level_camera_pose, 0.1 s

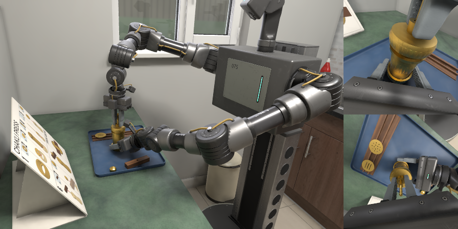R -208 449 968, 0 100 0, 92 0 -39, 20. L -209 553 967, -70 47 54, 61 0 79, 63. Camera 577, 2 38 92, 100 -5 0
R448612492500600500592500461020 L448638492430547554561500579063

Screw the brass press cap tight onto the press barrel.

R448613492500600500556500417011 L448638492430546554561500579053
